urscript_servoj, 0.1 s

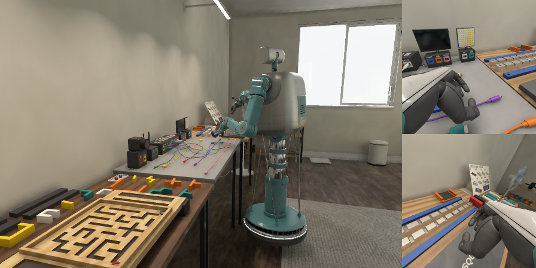R joints 32 24 -24 116 2 -98 82, 541 -235 188, 33 27 -90, 64 -77 0, 9, tips 18 30 106, 18 64 108, 6 43 74. L joints 6 22 -30 111 2 -50 75, 461 102 40, 24 -58 -78, -93 -37 -1, 9, tips 18 -30 107, 17 -64 108, 6 -43 74. Torso joints 350. Base. Camera -670 1859 436, 59 -79 -18, -80 -59 0
servoj([0.5610, 0.4132, -0.4116, 2.0162, 0.0383, -1.7161, 1.4350]) # right
rq_move(231) # right
set_thumb([0.018, 0.030, 0.106]) # right
set_index([0.018, 0.064, 0.108]) # right
set_middle([0.006, 0.043, 0.074]) # right
servoj([0.0993, 0.3854, -0.5264, 1.9341, 0.0302, -0.8679, 1.3157]) # left
rq_move(231) # left
set_thumb([0.018, -0.030, 0.107]) # left
set_index([0.017, -0.064, 0.108]) # left
set_middle([0.006, -0.043, 0.074]) # left
set_torso([0.350])
set_base([0.000, 0.000, 0.0000])

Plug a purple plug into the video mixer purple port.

servoj([0.1050, 0.3716, -0.5313, 1.9200, 0.0210, -0.8659, 1.3152]) # left
rq_move(223) # left
set_thumb([0.018, -0.027, 0.107]) # left
set_index([0.018, -0.067, 0.108]) # left
set_base([0.000, 0.000, -0.0005])
